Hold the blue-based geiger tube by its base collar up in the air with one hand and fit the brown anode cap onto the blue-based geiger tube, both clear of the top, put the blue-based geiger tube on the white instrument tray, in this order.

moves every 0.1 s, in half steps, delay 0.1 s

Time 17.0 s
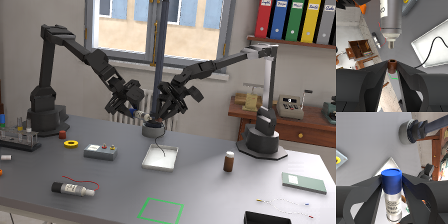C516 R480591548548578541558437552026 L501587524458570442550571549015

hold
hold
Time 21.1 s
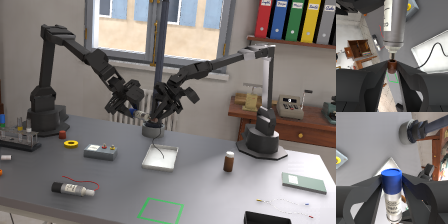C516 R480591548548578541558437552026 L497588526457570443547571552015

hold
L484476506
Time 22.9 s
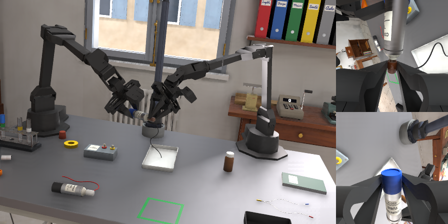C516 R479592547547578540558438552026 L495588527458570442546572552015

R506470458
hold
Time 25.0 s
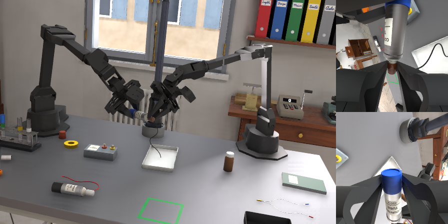C516 R480592547548578539558438553026 L494588528458570442546571553015

R504480499497500495500 L504488487499496502522
R505480497 L503488490499498502500
hold
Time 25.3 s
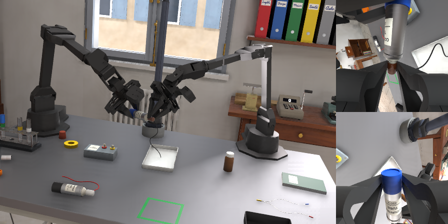C516 R480592547548578539558438553026 L494589527459570442546571553020

hold
hold
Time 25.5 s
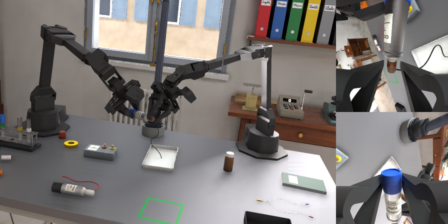C516 R480592547548578539558438553026 L495589527459570442546571554037

hold
L499482498
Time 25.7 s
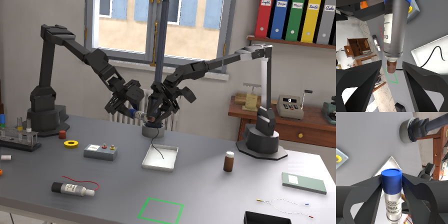C516 R480592547548578539558438553026 L495589527459570442546571554037

L504476507
L509464519
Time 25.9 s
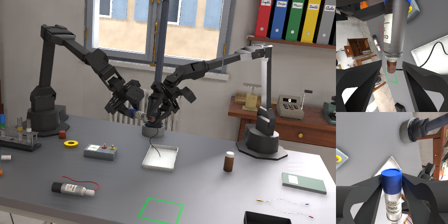C516 R480592547548578539558438553026 L495589527459570442546571554037

L516448538499500504500
L520430552
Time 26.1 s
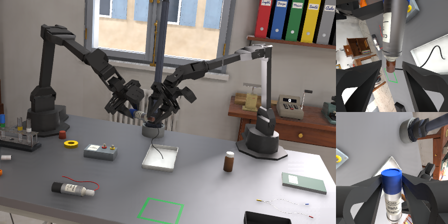C516 R480592547548578539558438553026 L496589528461571442547570554037

L516432546
hold
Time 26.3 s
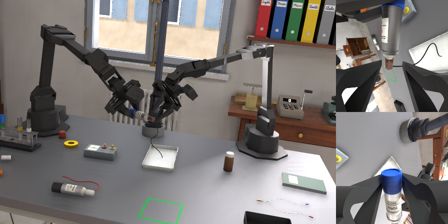C516 R480592547548578539558438553026 L497585532461571442547570554037

hold
hold
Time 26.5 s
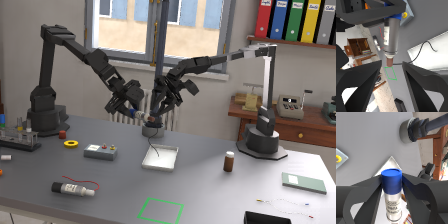C516 R480592547548578539558438553026 L498583534460571442547570554037

hold
hold
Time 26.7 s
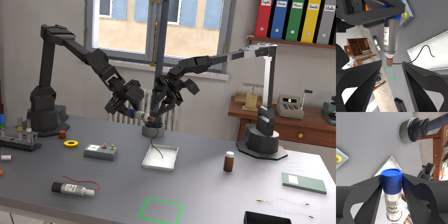C516 R480592547548578539558438553026 L498583534460571442547570554037

hold
hold
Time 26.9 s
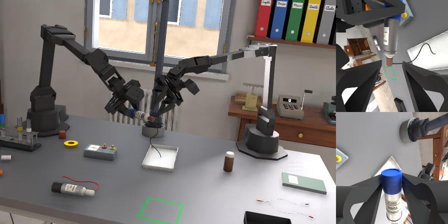C516 R480592547548578539558438553026 L498583534460571442547570554037

hold
hold
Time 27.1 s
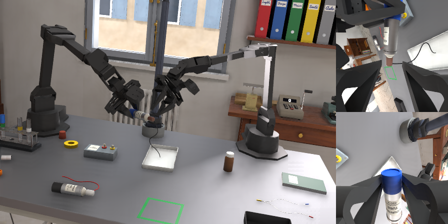C516 R480592547548578539558438553026 L498583534460571442547570554037

hold
L513454512498498508500
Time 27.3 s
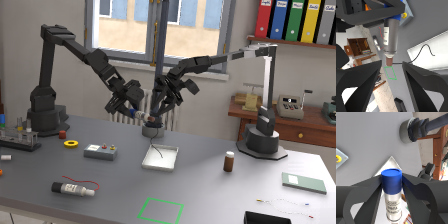C516 R480592547548578539558438553026 L498583534460571442547570554037

L518446516498496508500
hold
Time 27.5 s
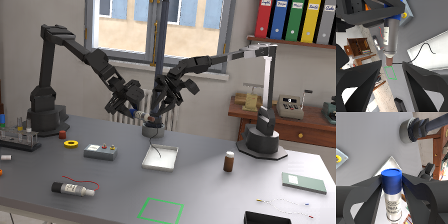C516 R480592547548578539558438553026 L499583534461571442546570554037

L509458513
hold
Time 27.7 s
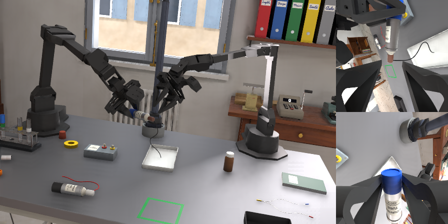C516 R480592547548578539558438553026 L500580535461571441546570554037

hold
hold
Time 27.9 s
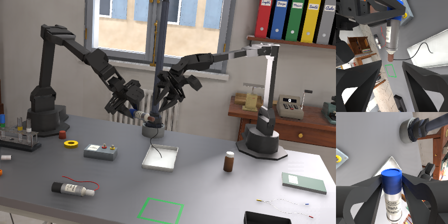C516 R480592547548578539558438553026 L500580536461571441546570554037

hold
L522470481502490507500
R507480498497500497500 L544466457504480507500
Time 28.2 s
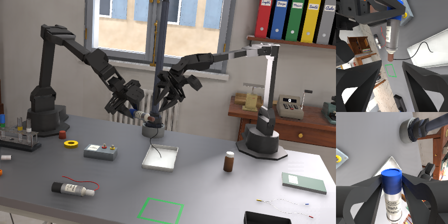C516 R480591547548578539558438553026 L500580536462571441546570555037

R515488498498502501500 L572462423507466510500
R529496500497504510500 L595458396507456510500
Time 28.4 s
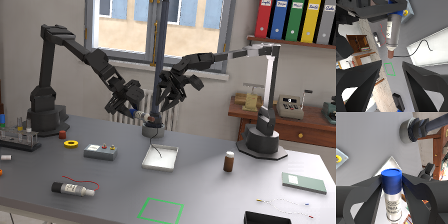C516 R480592547548579539559438552026 L504579532465572440541569559037

R548508506496506522500 L602452384509450513500
R565518513492508533500 L603446382508450515500
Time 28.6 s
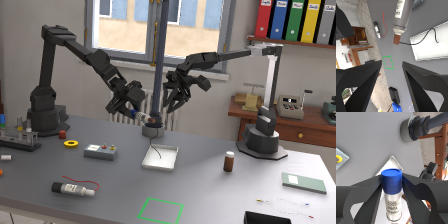C516 R482593546544581538564442550026 L512578523472573438532568566037

R577524516489510538500 L599446383508450515500
R582528518484512539500 L594444384506452516500
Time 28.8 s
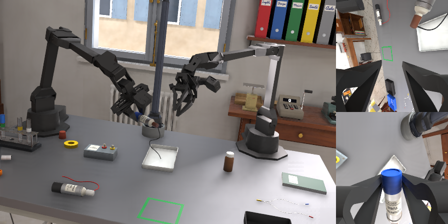C516 R487596548535586536572451549026 L520577514480575437522566572037

R583530516481514538500 L592448389506454514500
R578532512477516537500 L588454397504456514500
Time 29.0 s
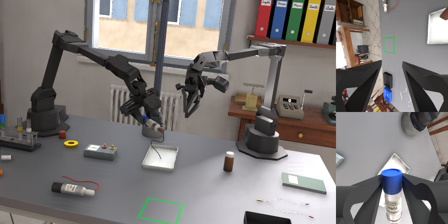C516 R493600549526591531579462547026 L527575505486576437511565576037

R568538509472520533500 L574460417503466511500
R556542508468522530500 L554468436502476509500
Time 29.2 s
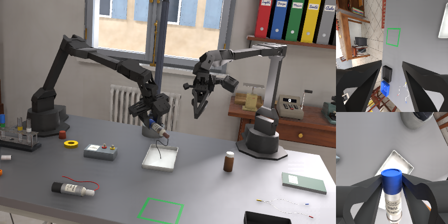C516 R498605550516596525586474545026 L534573498491577437501563577037

R543548504468522524500 L530474463500486506500
R531550501467522520500
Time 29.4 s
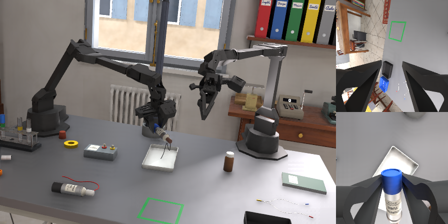C516 R501610551509598516590485540026 L538572494494578438496562578037

R518544497473518515500
R510532493479512508500
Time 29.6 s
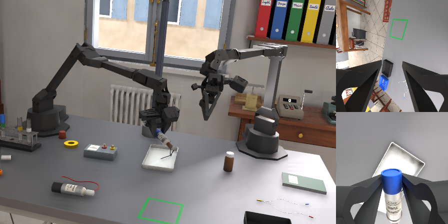C516 R502616551503600508593494536026 L539572494494578438495562578037

R508512494487506502500
hold
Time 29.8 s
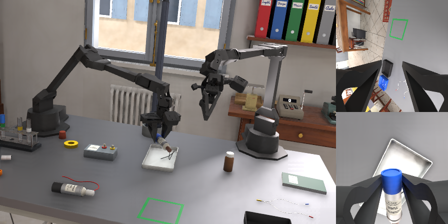C516 R502619551500600504594498534026 L539572494494578438495562578037

R507488496495502496500
R506486500
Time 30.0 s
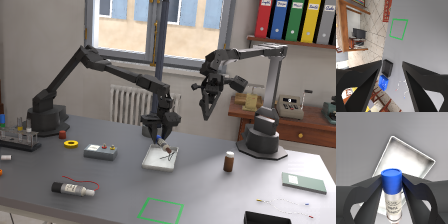C516 R502619550500600503594499533026 L539572494494578438495562578037

hold
hold
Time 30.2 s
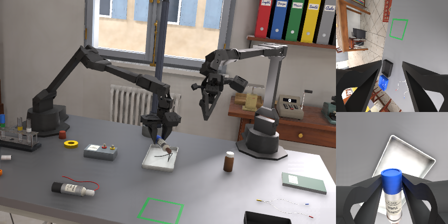C516 R502619550500600503594499533026 L539572494494578438495562578037

hold
hold
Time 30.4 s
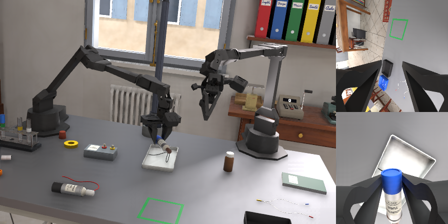C516 R502619550500600503594499533026 L538572494494578438495562578037

R502498494499502498500
R498512485
R494528477501504498500
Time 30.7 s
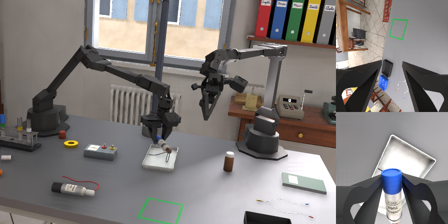C516 R502620550501600503594499533026 L538572494494578438495562578037

R493536473501504496500
R495534474
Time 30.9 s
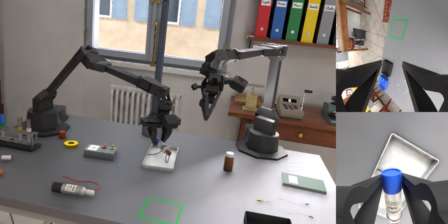C516 R502623549500600503595499533026 L538572494494578438495562578037

R497528482
R500518492
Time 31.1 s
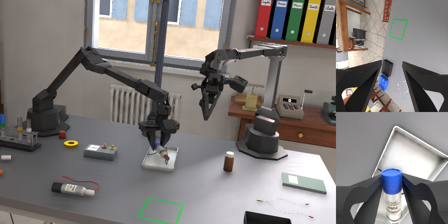C516 R501627547501600503595498531026 L538572494494578438495562578037

R503510497
hold
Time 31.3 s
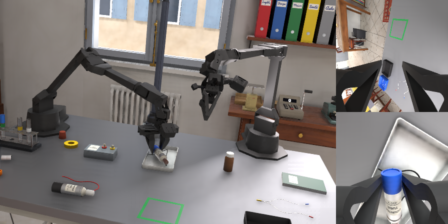C516 R501629547501600503595498531026 L538572494494578438495562578037

hold
R506488502499500498513
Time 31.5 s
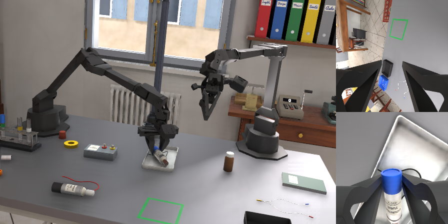C516 R501629547501600503595498531026 L538572494494578438495562578037

R507480504497500495500
R507478504
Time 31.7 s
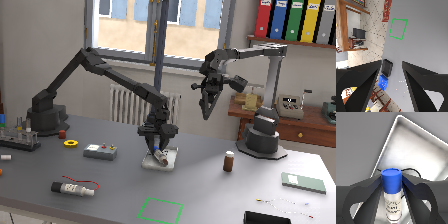C516 R501629547501600503595498531036 L538572494494578438495562578037

R509474505
R512458501498500493500
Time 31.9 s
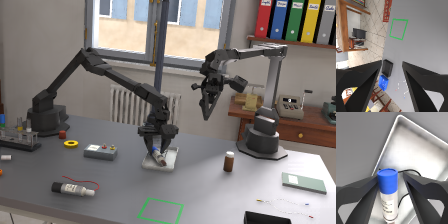C516 R501629547501600503595498531039 L538572494494578438495562578037

R515440500496500493500
R515414498
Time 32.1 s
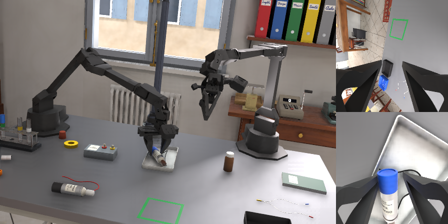C516 R501629547501600503595498531039 L538572494494578438495562578037

R516388494
R516362494495500488500
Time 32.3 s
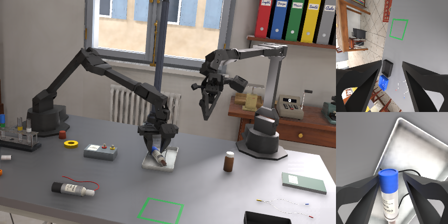C516 R501627547500600504595499531039 L538572494494578438495562578037

R514350496
R511364497
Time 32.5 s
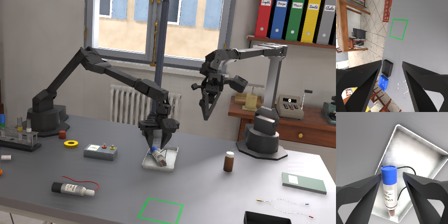C516 R501620547500600503595499531039 L538572494494578438495562578037

R509386496
R507414496
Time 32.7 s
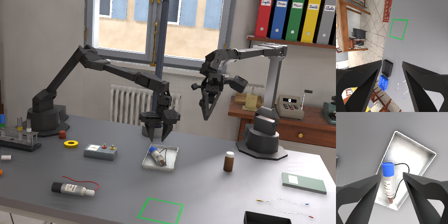C516 R501612547500600503595499531039 L538572494494578438495562578037

hold
hold
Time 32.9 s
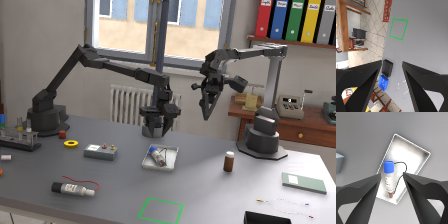C516 R501609547500600503595499531039 L538572494494578438495562578037

hold
hold
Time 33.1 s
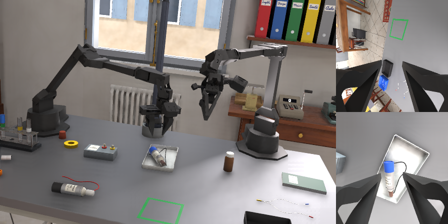C516 R501609547500600503595499531039 L538572494494578438495562578037

hold
hold
